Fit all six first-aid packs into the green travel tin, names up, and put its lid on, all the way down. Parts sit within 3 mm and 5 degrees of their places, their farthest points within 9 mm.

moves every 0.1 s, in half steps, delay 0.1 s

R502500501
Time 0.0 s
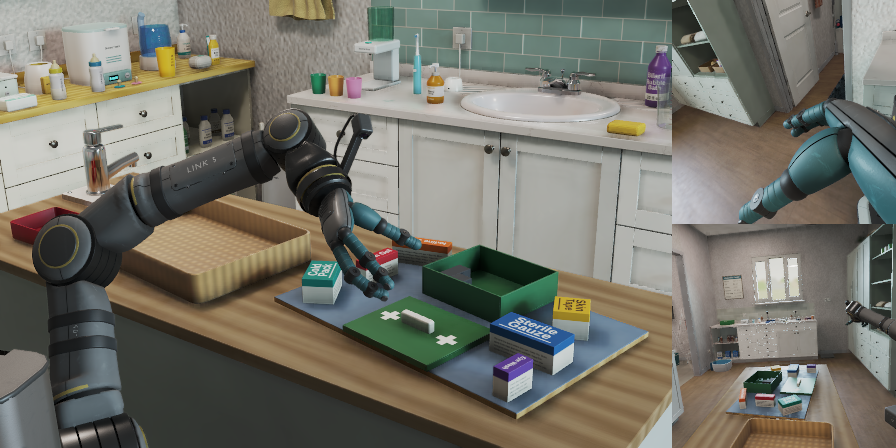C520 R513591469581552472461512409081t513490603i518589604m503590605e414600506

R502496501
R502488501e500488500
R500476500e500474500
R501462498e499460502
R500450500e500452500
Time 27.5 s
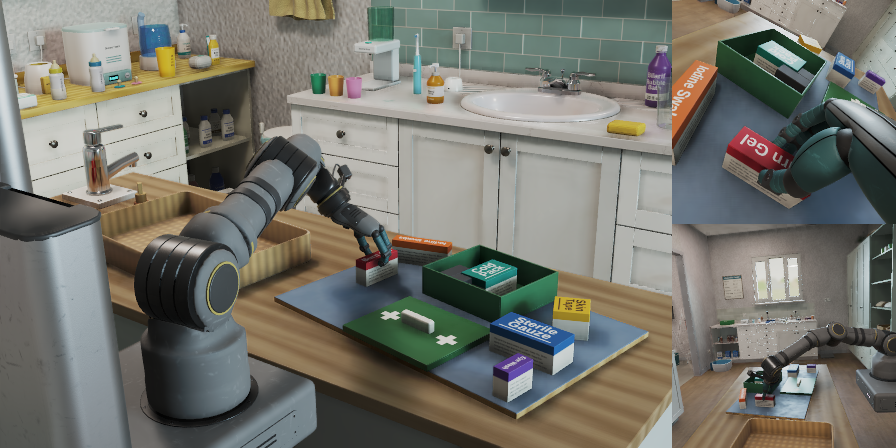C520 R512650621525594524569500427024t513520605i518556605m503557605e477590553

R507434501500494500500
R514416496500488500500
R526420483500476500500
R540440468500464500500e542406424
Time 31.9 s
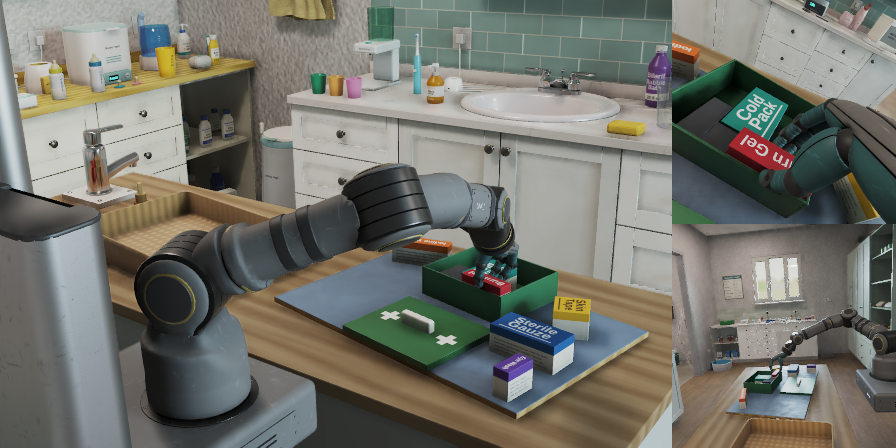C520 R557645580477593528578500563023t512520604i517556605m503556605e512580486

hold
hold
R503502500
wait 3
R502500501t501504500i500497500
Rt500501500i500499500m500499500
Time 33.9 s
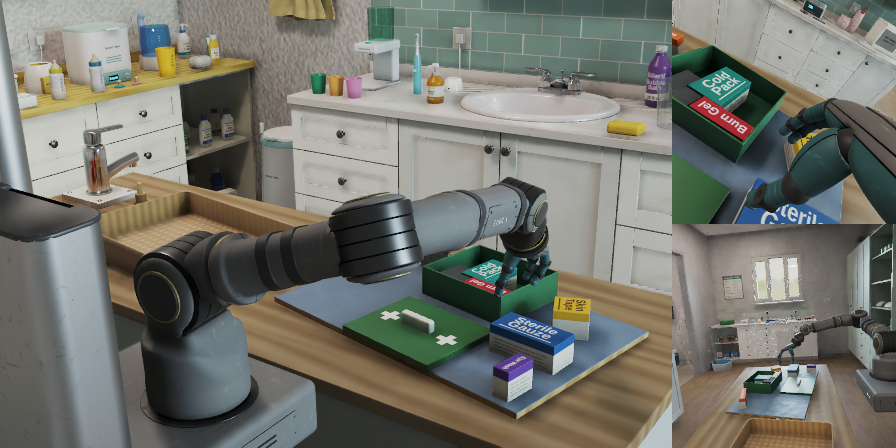C520 R564638556477594526574500567065t513501605i518578606m503578606e507584467

R519536444
R511536470
R505526491498498499500e494516482
hold
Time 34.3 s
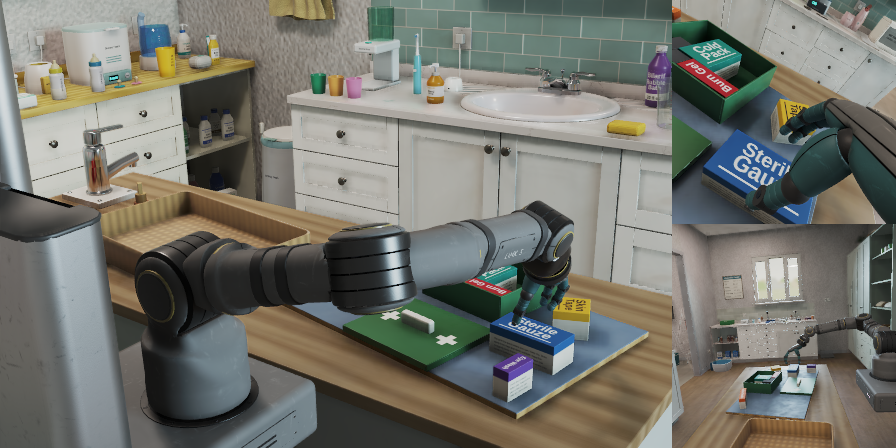C520 R568643544476594524572500570066t513500605i518578606m503579605e506589462

hold
hold
R502514504t500502500i500499500m500499501
R502524504500502500500m500498500
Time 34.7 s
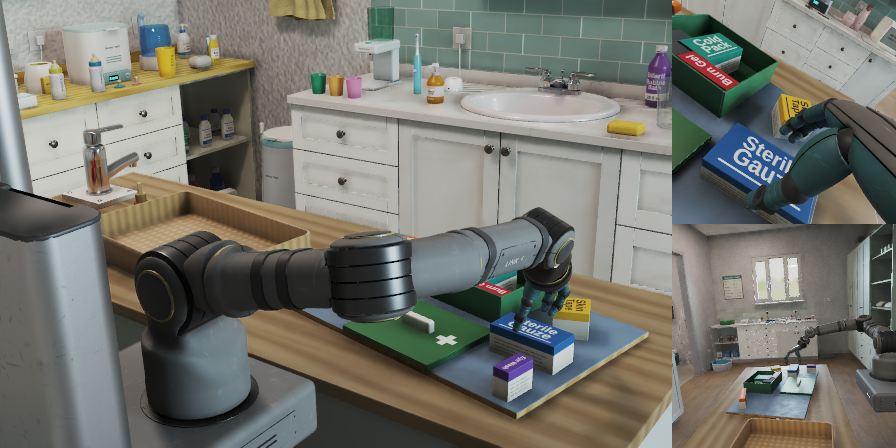C520 R568645543477594523571500570066t513500605i518578606m503579605e506591461

R503532502t500504500
R503532502t500499500i500501500m501500500
R503522502t500504500i500498500m500499500
Rt500499500i500499500m500501500
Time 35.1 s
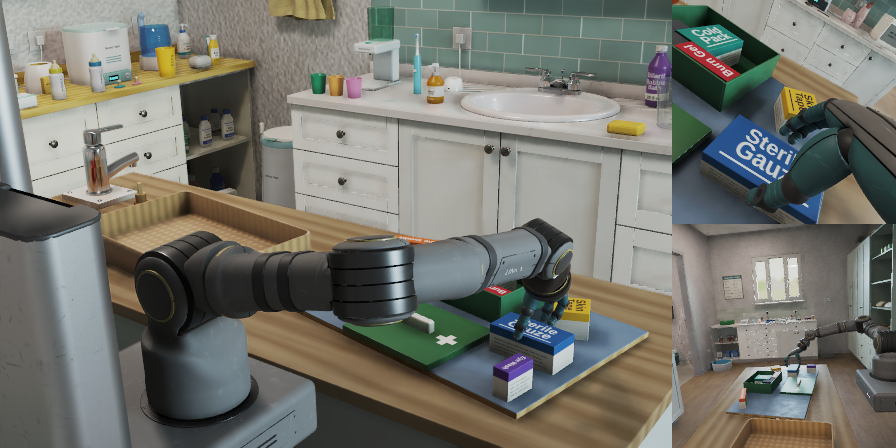C520 R568649544477594524572500570062t513502605i518578606m503577605e507592461

hold
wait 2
Rt500502500i500499500m500497500
Rt500504500i500497500m500495500
Rm500495500
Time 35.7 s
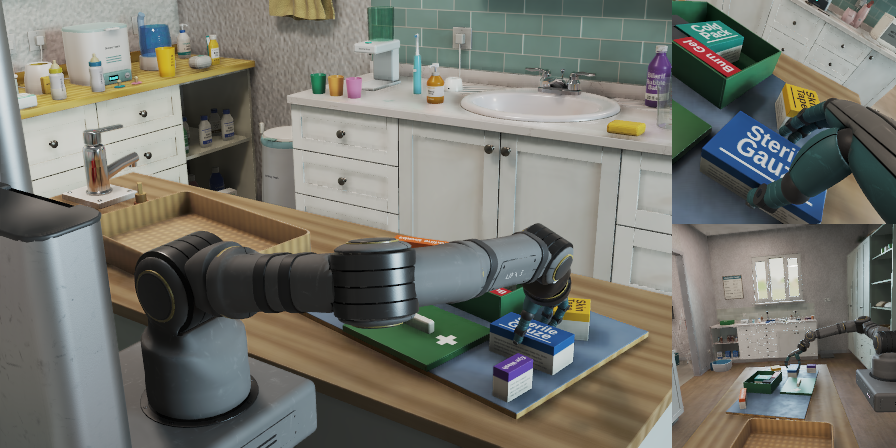C520 R568650544477594524572500570061t513502605i518576606m503576605e507592461

Rt500504500i500497500m500495500
Rt500504500i500497500m500495500
Ri500497500m500495500
Rt500499500i500497500m500501500
